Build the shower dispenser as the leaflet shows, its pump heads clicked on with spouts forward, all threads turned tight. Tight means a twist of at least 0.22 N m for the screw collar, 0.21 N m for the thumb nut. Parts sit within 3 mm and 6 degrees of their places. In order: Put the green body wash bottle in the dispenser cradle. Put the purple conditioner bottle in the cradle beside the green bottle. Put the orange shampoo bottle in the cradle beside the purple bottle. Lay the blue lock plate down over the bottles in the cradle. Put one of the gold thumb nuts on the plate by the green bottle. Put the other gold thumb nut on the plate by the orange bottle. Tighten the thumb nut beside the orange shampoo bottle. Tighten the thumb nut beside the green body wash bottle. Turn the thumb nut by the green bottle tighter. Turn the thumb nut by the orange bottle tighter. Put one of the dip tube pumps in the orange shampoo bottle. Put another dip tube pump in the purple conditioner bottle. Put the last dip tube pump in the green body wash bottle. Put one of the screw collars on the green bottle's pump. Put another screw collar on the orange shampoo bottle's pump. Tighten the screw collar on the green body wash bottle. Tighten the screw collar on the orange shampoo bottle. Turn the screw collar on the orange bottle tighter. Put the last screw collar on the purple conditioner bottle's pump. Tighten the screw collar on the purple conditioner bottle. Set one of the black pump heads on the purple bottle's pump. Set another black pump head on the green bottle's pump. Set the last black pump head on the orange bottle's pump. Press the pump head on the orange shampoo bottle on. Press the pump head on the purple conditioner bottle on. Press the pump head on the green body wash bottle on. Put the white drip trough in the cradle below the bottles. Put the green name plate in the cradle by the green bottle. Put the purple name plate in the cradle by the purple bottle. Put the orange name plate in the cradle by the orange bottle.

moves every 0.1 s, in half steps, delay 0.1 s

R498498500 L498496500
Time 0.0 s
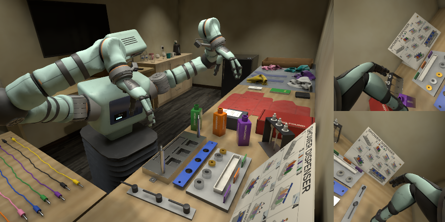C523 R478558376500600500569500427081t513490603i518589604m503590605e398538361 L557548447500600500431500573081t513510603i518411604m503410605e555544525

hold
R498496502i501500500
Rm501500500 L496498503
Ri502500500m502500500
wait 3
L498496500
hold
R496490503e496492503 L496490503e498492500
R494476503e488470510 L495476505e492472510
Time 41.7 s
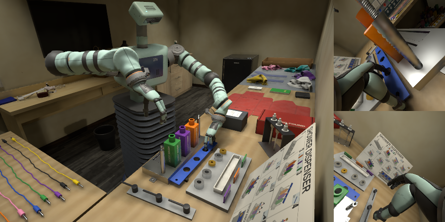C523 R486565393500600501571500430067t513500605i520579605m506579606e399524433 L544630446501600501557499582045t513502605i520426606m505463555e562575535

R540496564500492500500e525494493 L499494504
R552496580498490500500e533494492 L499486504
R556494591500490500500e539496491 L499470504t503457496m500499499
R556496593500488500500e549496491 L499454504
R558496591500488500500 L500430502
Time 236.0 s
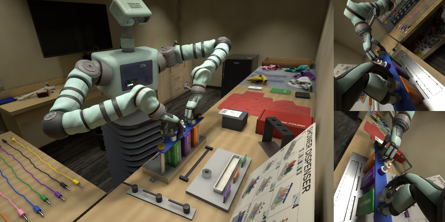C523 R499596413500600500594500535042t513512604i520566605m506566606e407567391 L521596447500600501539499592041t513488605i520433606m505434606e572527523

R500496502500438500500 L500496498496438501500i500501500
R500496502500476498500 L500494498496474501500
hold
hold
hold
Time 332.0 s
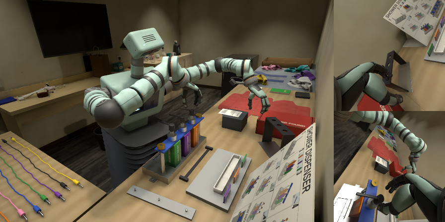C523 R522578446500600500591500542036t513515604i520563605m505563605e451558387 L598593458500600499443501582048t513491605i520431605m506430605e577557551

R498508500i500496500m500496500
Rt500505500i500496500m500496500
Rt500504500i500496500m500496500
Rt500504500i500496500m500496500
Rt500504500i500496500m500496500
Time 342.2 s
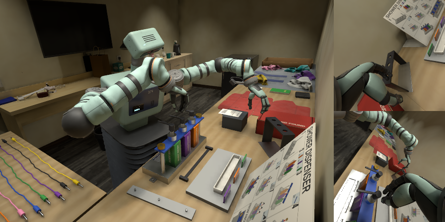C523 R506574425500600500591500542004t513531605i520548606m506548606e430560380 L598593458500600499443501582048t513491605i520431605m506430605e577556551

R454510439
R470522461
R487530486
R498520498
hold
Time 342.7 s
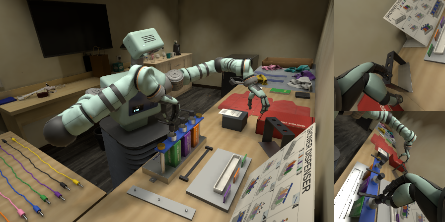C523 R498579414500600501591499542004t513531605i520548606m505548606e416565378 L598592458500600499443501582048t513491605i520431605m506430605e577557551

hold
hold
R496502501498500500500
R496506501
R498508500
R498508500
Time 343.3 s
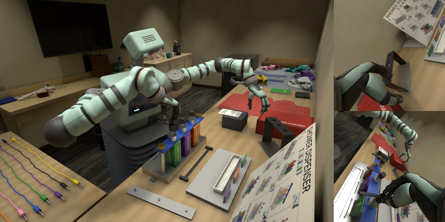C523 R499581413500600500591500542004t513531605i520548606m505548606e416567378 L598592458500600499443501582048t513491605i520431605m506430605e577557551

R498508500
R496510501
R496512499
R493516497
R493518497
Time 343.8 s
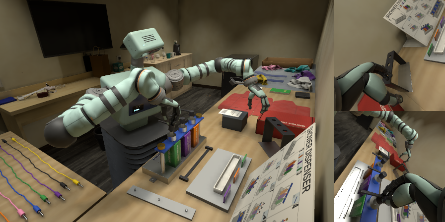C523 R499582414501600499591500542004t513531605i520547606m505548605e416567378 L598592458500600499443501582048t513491605i520431605m506430605e577557551

R495518497
R496514499
Ri501501500
Rt499500499
Ri501502500
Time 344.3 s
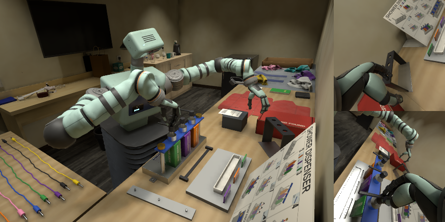C523 R499583414501600500591499542004t513530605i520546605m505546604e415568378 L598593458500600499443501582048t513491605i520431605m506430605e577557551

Rm500502502
hold
Rt501505499i500501501m500500501
R495512497t502512496i499497499m500497499
R493512495t502517493i499494498m499494497
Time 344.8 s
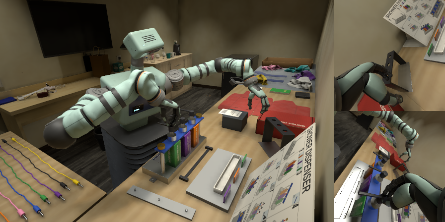C523 R498583414501600500591499542002t512532604i520546604m505546604e415568378 L598593458500600499443501582048t513491605i520431605m506430605e577557551

Rt502515494i499495498
Rt501510496m500497498
Rt501507498i499495499
Rt501507497
Rt499492503i500502502m500505503
Ri500503502
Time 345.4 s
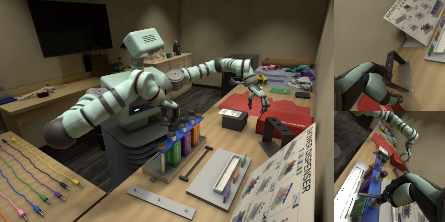C523 R498583414501600500591499542000t513539602i520545604m505543603e415568378 L598593458500600499443501582048t513491605i520431605m506430605e577557551

hold
Rt500495501i501503501
hold
R497512496t500499500
R495508497m501503501
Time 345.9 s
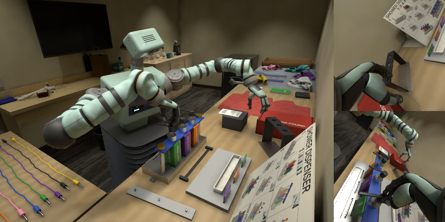C523 R498583414501600500591499542003t513531604i520547605m505546605e415568378 L598592458500600499443501582048t513491605i520431605m506430605e577557551

R495506497
R498504498
R498502498m500502501
R498500500i500501501
R498498500
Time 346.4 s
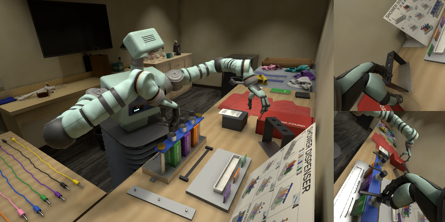C523 R498582413500600500591500542005t512531604i520549606m506548605e415567378 L598592458500600499443501582048t513491605i520431605m506430605e577557551

R498496500m500501501
R498490502m500499500
R501486504i500500499
R501488504i500499499
R498494502
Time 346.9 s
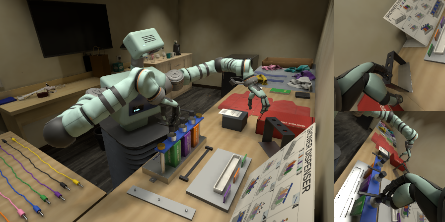C523 R498581413500600500591500542006t512531604i520549606m506549606e416566378 L598592458500600499443501582048t513491605i520431605m506430605e577557551

Ri500499500
hold
R498494500t500497500i500503500m500503499
R498476500t500491501i500509500m500509500
R502458502500502500500t500486500i500514500m500514500
R524466500500514502500t500483500i500517500m500517500
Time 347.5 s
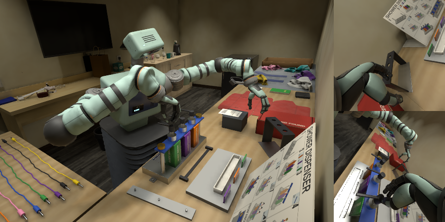C523 R499578413500600500591500542010t512528604i520551605m506551605e416564378 L598592458500600499443501582048t513491605i520431605m506430605e577557551

R550488495501526504500t500481500i500518500m500518500
R566514492501534504500
R570532491499538504500
R570540491499538504500e561514509
R570542491500538502500
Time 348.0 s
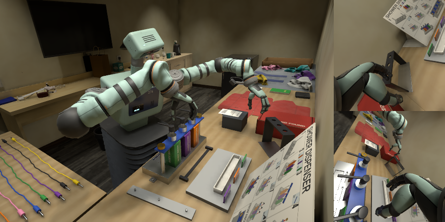C523 R512578412495600501598504519054t512506605i520573606m506573605e428560380 L598593458500600499443501582048t513491605i520431605m506430605e577557551

R570542491498538502500
R572542491498538502500
R572542491498538502500
R572542491499538504500
R570542491501538504500
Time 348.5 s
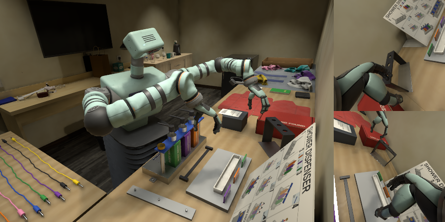C523 R533590409492600503598509483056t512505605i520573605m506574605e446562384 L598593458500600499443501582048t513491605i520431605m506430605e577556551

R570542491498538502500
R570542491498538502500
R566544492498536502500
R550552495498528500500
R530558496498518500500
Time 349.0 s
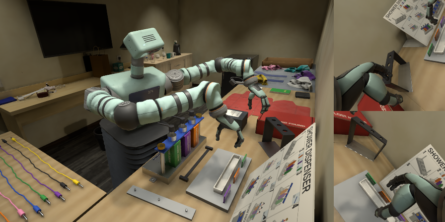C523 R552602406488599507586514450056t512505605i520573605m506574605e465563396 L598593458500600499443501582048t513491605i520431605m506430605e577556551

R512554498
R500542500500502498500
R496524501
hold
hold
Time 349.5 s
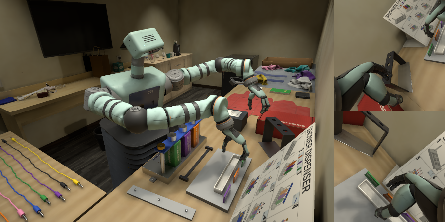C523 R557615406488599507581514443056t512505605i520573605m506574605e469570399 L598592458500600499443501582048t513491605i520431605m506430605e577556551

hold
Re502492502
Re502470502
Re503454506
Re506450511
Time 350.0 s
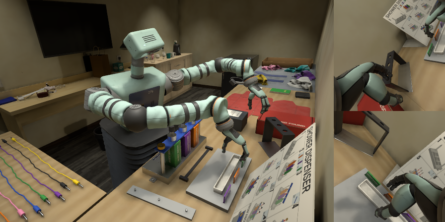C523 R557616406488599507581514443056t512505605i520573605m506574605e469567399 L598593458500600499443500582048t513491605i520431605m506430605e577557551

Re507452513
Re506468511
hold
hold
hold
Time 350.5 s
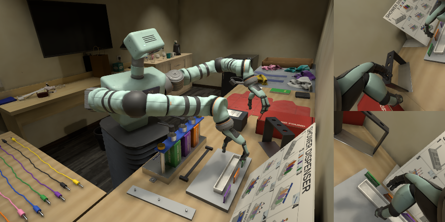C523 R557615406489599507581513443056t512505605i520573605m506574605e470556401 L598593458500600499443501582048t513491605i520431605m506430605e577557551

hold
R498518500t500501500i500499500m500498500
R498540500502500498500t500504500i500495500m500495500
R498544498
R498540498t500504500i500495500m500495500
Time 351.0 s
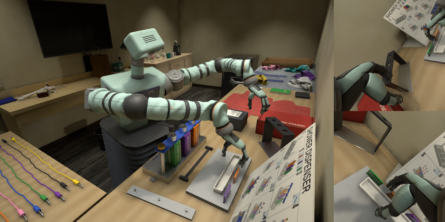C523 R557621406489599508581513443052t512506605i520571605m506571605e470559401 L598593458500600499443501582048t513491605i520431605m506430605e577557551

R498530500t500504500i500495500m500495500
R496518501i500495500m500495500
R496506501t500504500i500495500m500495500
Rt500504500i500495500m500495500
Rt500504500i500494500m500495500
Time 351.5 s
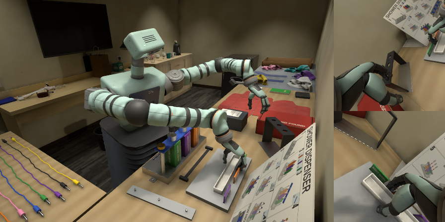C523 R557628405489599508581513443039t512512605i520563605m506563605e471563401 L598593458500600499443501582048t513491605i520431605m506430605e577557551

Rt500505500i500494500m500494500
Rt500505500i500494500m500494500
Rt500505500i500494500m500494500
Rt500504499i499498499m500498499
Rt501512498i499495499m500496498
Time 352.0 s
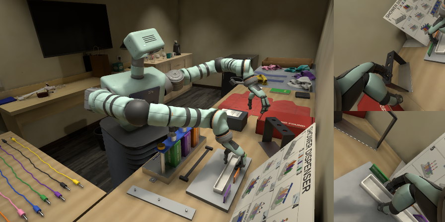C523 R557628405489599508581513443030t512515605i521556606m506557606e471564401 L598593458500600499443501582048t513491605i520431605m506430605e577557551

R496492501t502520495i499493497m499493496
R496484501t502521495i499491498m499491497
R496470501t502521495i498489497m499490497
R494454503
R488432512500496498500m500489496e492458500
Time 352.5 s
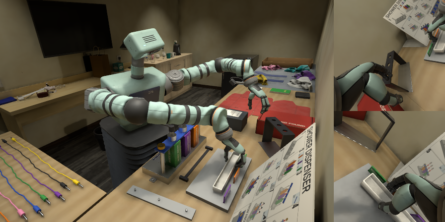C523 R557624406489599508581513443027t513517604i520557606m505557606e470562400 L598593458500600499443501582048t513491605i520431605m506430605e577557551

R476420525500492498500m500490496
R461420540498486498500
R450428550499482496500
R447430553499480496500
R447430553500480498500
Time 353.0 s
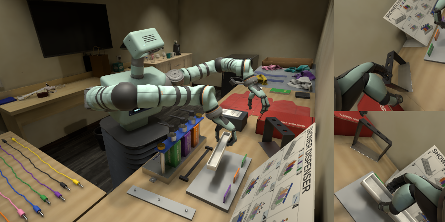C523 R549604415492600505588509453027t513517605i519557605m505557606e463548397 L598593458500600499443501582048t513491605i520431605m506430605e577557551

R447430555500480498500
R448430557500480498500
R448432557500480498500
R445432555500480498500
R445430555500480498500
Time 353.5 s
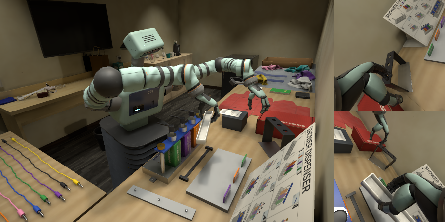C523 R535585430495600503595506471027t513517605i519557605m505557606e452535396 L598593458500600499443501582048t513491605i520431605m506430605e577557551

R447430555499480496500
R449432554499480496500
R451436552500482498500t501520495i499489497
R461450540500486500500
R473464528500490500500
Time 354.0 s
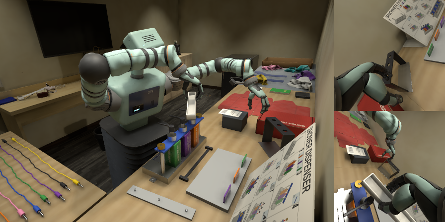C523 R521568444498600500599502488027t513517605i520557605m505557606e443525397 L598593458500600499443501582048t513491605i520431605m506430605e577557551

R484480513500494500500
R494492503
hold
hold
B500500499
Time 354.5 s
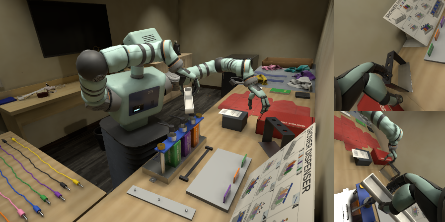C523 R519565447498600500600502492027t512517605i520557605m506557606e441523398 L598593458500600499443500582048t513491605i520431605m506430605e577557551

B497503492
B492509480
B487515465
B483521453
B480526443
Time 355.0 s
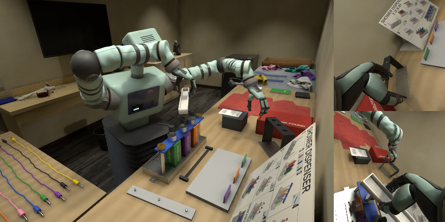C523 R515565447498600501599502484027t512517605i520557605m506557606e435522404 L594593451500600500449500586048t513491605i520431605m506430605e580556548

B477529435
B475531430
B475531429
B476530431
B478528437
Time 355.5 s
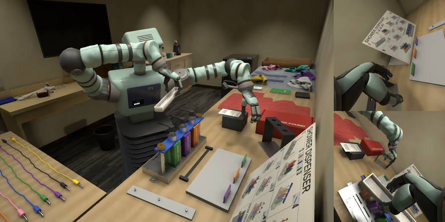C523 R501565452498600501591502459027t512517605i520557605m506557606e414523429 L579592436500600499473501596048t513491605i520431605m506430605e590557532

B481525445
B484520455
B488514468
B494507482
hold
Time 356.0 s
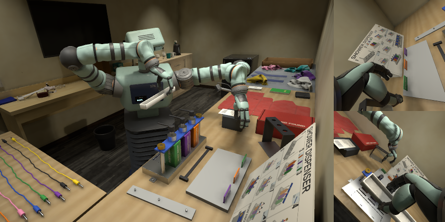C523 R494565456498600501583502444027t512517605i520557605m506557606e402523451 L568593427500600499490501600048t513491605i520431605m506430605e595557519

hold
hold
hold
hold
hold
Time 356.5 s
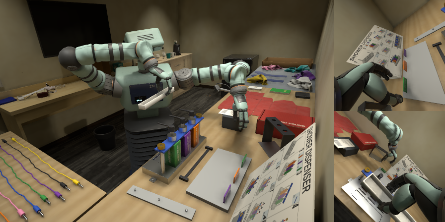C523 R493565456498600501582502443027t512517605i520557605m506557606e401523452 L567593426500600499491501600048t513491605i520431605m506430605e595557518

hold
hold
R496516501
R496538503
R496556503
